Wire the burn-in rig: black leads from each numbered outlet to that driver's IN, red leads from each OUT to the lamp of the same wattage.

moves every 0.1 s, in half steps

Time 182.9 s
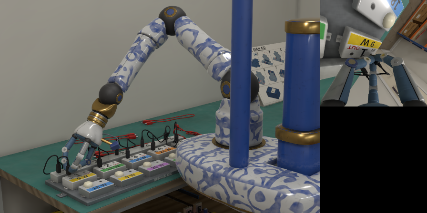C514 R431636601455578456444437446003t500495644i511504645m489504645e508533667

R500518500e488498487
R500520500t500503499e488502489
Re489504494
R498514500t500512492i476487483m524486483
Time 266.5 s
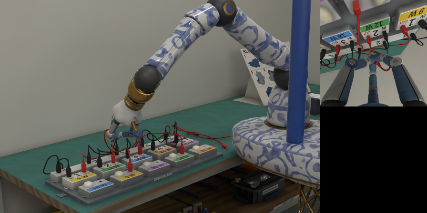C514 R461619622455579542412453495002t500495644i510503646m489504645e544524639

R482514378470534529500e487544444
R484520389470532527500
R487526404472530527500t500505498i469492478
R487530424473526523500
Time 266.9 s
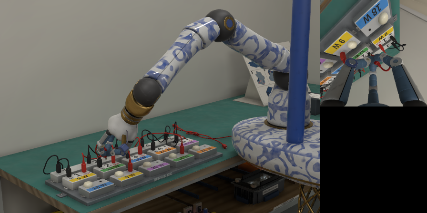C514 R458624599450578537425439527002t500495644i510503646m489504645e541535627

R489534441476522520500
R493534466483516515500
R497528483490508508500t500504497i469493477
R499518494495502503500m531492478
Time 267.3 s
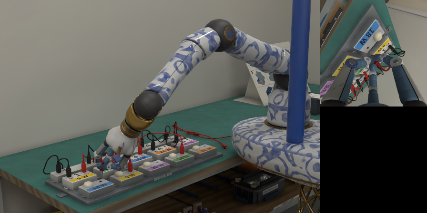C514 R456630592447578533434437541003t500495644i510503646m489504645e541541621

R500508500t500504498
hold
Rt500504499
Rt500503499
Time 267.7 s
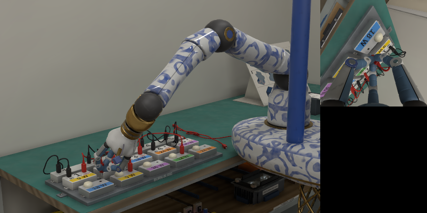C514 R456631592447578533434437541003t500495644i510503646m489504645e540541621

Ri468493477
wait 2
R494506499
R490512498
R494516499i468493476m531492477
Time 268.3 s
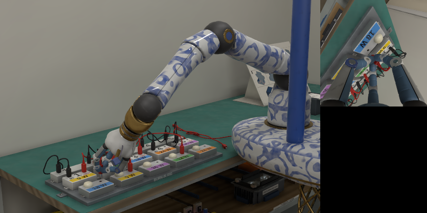C514 R455632592447578533434437541003t500495644i510503646m489504645e540543620

R498516500
R500516500m532493477
R500514500
R500514500
